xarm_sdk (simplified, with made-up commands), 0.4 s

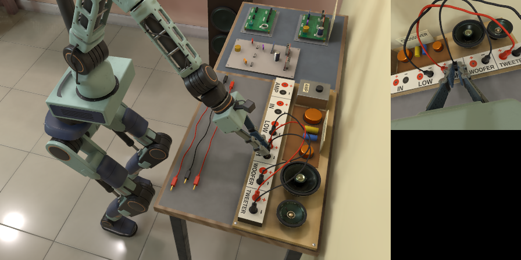R 624 -163 927, 64 -6 -76, -8 -100 1, 11. Base. Camera 630 -831 1801, -19 61 -77, 97 24 -5
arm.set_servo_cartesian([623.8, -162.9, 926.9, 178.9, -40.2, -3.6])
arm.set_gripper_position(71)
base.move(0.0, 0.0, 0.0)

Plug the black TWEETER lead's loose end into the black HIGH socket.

arm.set_servo_cartesian([621.6, -162.4, 907.5, 179.1, -39.7, -3.7])
arm.set_gripper_position(0)
